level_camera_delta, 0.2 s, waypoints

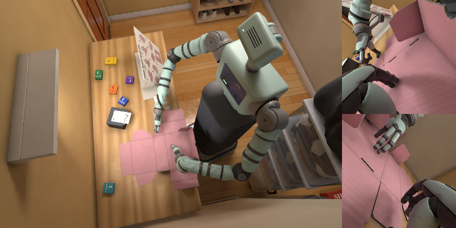R -122 1293 423, -20 93 -30, -6 -32 -95, 29, tips 13 10 91, 13 68 91, 5 36 62. L 12 1287 257, -2 100 2, 46 3 -89, 81, tips 13 9 103, 18 -89 104, 3 -89 105. Base. Camera 1300, -2 93 38, 100 2 0

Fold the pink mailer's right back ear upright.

R500501497500500499498t501502499i500500500m500500500 L500513500498500497500t501496501i500500500m498494500 B500500500
